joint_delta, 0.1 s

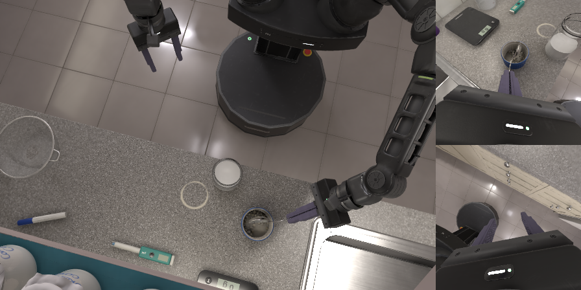R joints 111 20 112 109 -33 73 -32, 432 -329 159, 14 11 -98, 65 -76 0, 66. L joints 0 47 -1 66 20 43 -86, 746 106 74, 43 -50 -75, -88 -43 -22, 2. Torso joints 558. Camera 799 -90 968, -21 -5 -98, -25 97 0

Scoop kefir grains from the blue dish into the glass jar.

R500500500500500500500500 L578491575553567453407498
